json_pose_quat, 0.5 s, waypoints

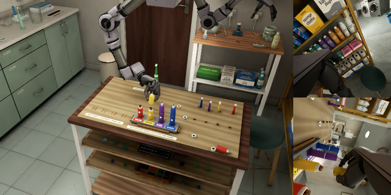R 39 -376 176, 20 -91 -36, 97 13 19, 11, tips 15 29 124, 22 64 125, 5 45 63, -12 43 56, -28 40 51. L 520 278 461, 0 0 -100, -100 0 0, 96, tips 15 12 123, 26 -105 124, 5 -106 125, -16 -106 122, -40 -102 103. Base. Camera 389 -1403 953, -28 77 -58, 94 35 0
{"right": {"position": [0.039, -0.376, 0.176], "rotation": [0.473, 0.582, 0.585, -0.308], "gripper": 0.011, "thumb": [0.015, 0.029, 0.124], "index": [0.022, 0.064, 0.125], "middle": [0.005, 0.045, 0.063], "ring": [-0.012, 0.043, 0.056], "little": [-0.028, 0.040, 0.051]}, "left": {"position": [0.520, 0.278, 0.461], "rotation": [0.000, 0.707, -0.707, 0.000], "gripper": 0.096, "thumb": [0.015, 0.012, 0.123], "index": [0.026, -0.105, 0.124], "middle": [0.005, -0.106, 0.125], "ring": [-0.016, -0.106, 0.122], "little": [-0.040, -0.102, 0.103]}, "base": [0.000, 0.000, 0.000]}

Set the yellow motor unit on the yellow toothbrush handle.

{"right": {"position": [0.037, -0.375, 0.152], "rotation": [0.507, 0.566, 0.577, -0.299], "gripper": 0.000, "thumb": [0.021, 0.054, 0.116], "index": [0.020, 0.042, 0.116], "middle": [0.005, 0.044, 0.064], "little": [-0.027, 0.040, 0.051]}}
